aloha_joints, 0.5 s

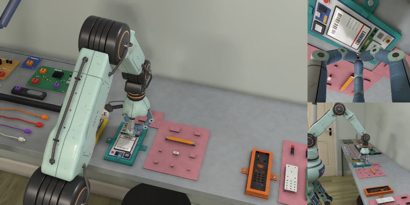R joints -14 33 102 -4 39 -1, 476 123 901, 0 -1 -100, 95 30 -1, 8, tips 0 -12 133, 10 6 133, -10 6 133. Torso joints 290. Base. Camera -501 -532 1989, 66 40 -63, 54 -84 4
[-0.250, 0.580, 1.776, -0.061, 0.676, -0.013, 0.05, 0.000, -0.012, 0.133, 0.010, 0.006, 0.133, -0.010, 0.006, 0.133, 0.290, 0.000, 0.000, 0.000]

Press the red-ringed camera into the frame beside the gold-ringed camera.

[-0.337, 0.656, 1.682, -0.067, 0.694, 0.077, 0.00, 0.000, -0.007, 0.129, 0.002, 0.001, 0.127, -0.002, 0.001, 0.127, 0.290, 0.000, 0.000, 0.000]
